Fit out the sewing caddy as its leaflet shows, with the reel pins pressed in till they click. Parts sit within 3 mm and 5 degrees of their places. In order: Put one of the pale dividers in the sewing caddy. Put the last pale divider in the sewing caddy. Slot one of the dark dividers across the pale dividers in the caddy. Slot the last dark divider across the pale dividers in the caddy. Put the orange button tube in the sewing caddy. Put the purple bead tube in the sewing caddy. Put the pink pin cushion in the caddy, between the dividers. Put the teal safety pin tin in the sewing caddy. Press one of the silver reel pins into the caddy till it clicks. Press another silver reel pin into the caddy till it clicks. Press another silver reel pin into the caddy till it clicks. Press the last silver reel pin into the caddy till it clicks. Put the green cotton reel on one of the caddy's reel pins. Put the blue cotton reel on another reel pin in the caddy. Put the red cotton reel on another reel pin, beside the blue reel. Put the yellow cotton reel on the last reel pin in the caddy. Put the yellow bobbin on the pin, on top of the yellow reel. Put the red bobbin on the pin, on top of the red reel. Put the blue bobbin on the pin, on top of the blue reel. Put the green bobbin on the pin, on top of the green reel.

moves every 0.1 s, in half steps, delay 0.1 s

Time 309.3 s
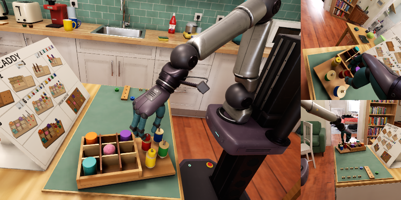C531 R506588350500600500421500438028t515525624i523568625m507569625r490541565l479539559e592502416

R483460586500470500500
R478486613500464500500
R472508628500462500500
R471524634500460500500
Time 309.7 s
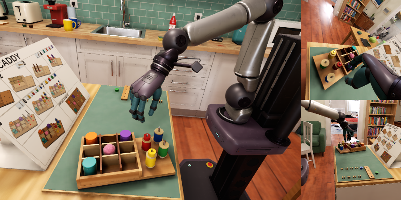C531 R503582363500600500433500426028t515525624i523568625m507569625r490540566l479539560e596502418

R471534634500460500500
R473538635499458502500
R473540635500458500500
R473540635500458500500
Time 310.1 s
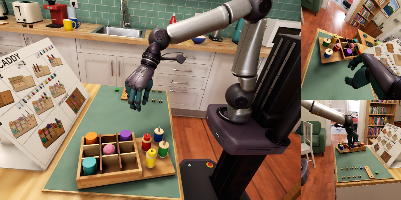C531 R498588385500600500451500413028t515525624i523568625m507569625r490540566l479539560e591502422

R473540635500460500500
R473540635500460500500e428532568
R473540635500460500500
R473540631500460500500
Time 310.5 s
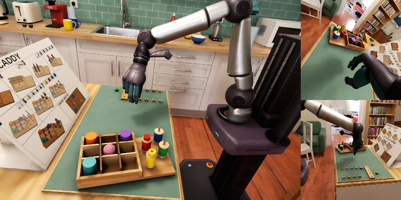C531 R494594407500600500472500404028t515525624i523568625m507569625r490540566l479539560e580506431

R476538626500462500500
R479534611500466500500
R481528594500472500500
R488520566500480500500
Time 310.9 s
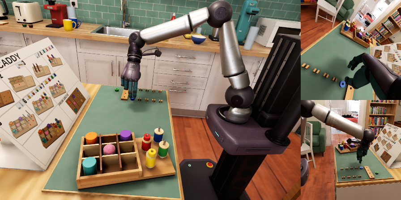C531 R489601426500600500493499400028t515525624i523568625m507569625r490540566l479539560e569513442

R494512537
hold
hold
R502498501
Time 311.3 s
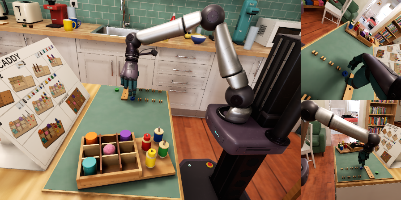C531 R488603433500600499500499400028t515525624i523568625m507569625r490540566l479539560e564517447

hold
hold
hold
R501498498
R502498496
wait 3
